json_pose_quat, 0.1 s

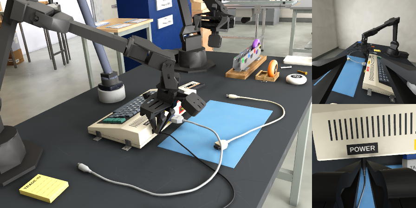R 350 -154 33, -21 -1 -98, -7 100 0, 9. L 298 201 236, 26 -96 -13, -96 -27 5, 66. Camera 835 -722 442, -60 69 -41, 78 62 -8
{"right": {"position": [0.350, -0.154, 0.033], "rotation": [0.107, 0.035, -0.994, 0.003], "gripper": 0.009}, "left": {"position": [0.298, 0.201, 0.236], "rotation": [0.415, 0.608, -0.440, 0.514], "gripper": 0.066}}

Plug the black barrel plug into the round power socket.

{"right": {"gripper": 0.027}, "left": {"rotation": [0.415, 0.608, -0.440, 0.515]}}
